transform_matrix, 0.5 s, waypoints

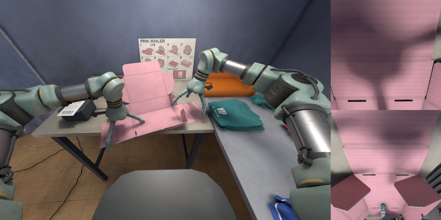R 571 -132 913, -10 29 -95, -97 17 15, 142, tips 0 -96 138, 83 47 139, -82 48 138. L 464 212 856, -2 10 -99, 66 75 6, 142, tips 0 109 127, 96 -55 129, -96 -55 128. Base. Camera 108 -3 1293, 74 -2 -67, -2 -100 0
right matrix: -0.202 -0.975 -0.098 0.571 -0.943 0.166 0.288 -0.132 -0.265 0.150 -0.952 0.913; gripper: 0.142; thumb: 0.000 -0.096 0.138; index: 0.083 0.047 0.139; middle: -0.082 0.048 0.138
left matrix: -0.753 0.657 -0.023 0.464 0.652 0.751 0.101 0.212 0.084 0.061 -0.995 0.856; gripper: 0.142; thumb: 0.000 0.109 0.127; index: 0.096 -0.055 0.129; middle: -0.096 -0.055 0.128
base: 0.000 0.000 0.000

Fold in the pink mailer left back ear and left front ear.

right matrix: -0.191 -0.981 0.028 0.571 -0.978 0.188 -0.086 -0.130 0.079 -0.044 -0.996 0.899; thumb: 0.000 -0.108 0.128; index: 0.094 0.054 0.130; middle: -0.094 0.054 0.129
left matrix: -0.747 0.662 -0.063 0.460 0.644 0.744 0.177 0.216 0.164 0.092 -0.982 0.844; index: 0.095 -0.055 0.129; middle: -0.079 -0.047 0.140
